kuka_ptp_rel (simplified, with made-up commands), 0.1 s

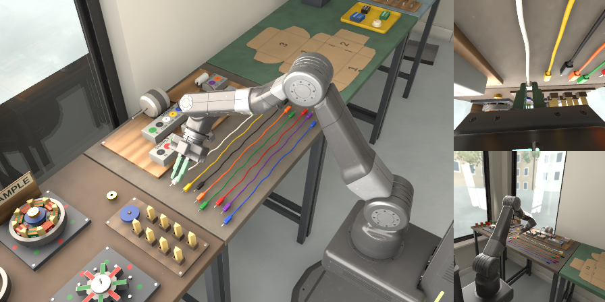R joints -14 44 66 47 66 83, 623 248 852, 0 69 -72, -100 -3 -3, 11. Torso joints 305. Base. Camera -49 845 1839, 44 -55 -71, -80 -60 -3

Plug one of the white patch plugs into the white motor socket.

PTP_REL {A1 -0.24, A2 -1.03, A3 -1.90, A4 -2.59, A5 1.70, A6 0.76}
GRIP(0.0)
